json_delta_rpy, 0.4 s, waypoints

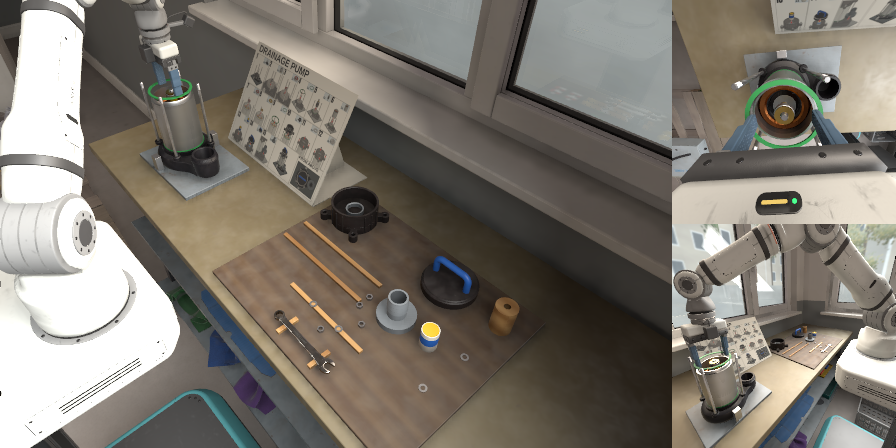R 488 493 233, 1 1 -100, 0 -100 -1, 79. Base. Camera 45 -650 809, 49 55 -68, 74 -67 -1

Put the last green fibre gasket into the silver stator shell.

{"arm": {"position": {"x": 0.5, "y": 0.3, "z": -10.0}, "rotation": {"roll": 0.0, "pitch": 0.3, "yaw": -0.3}, "grip": 0.76}, "base": {"forward": -0.4, "left": 0.0, "turn_left": 0.0}}
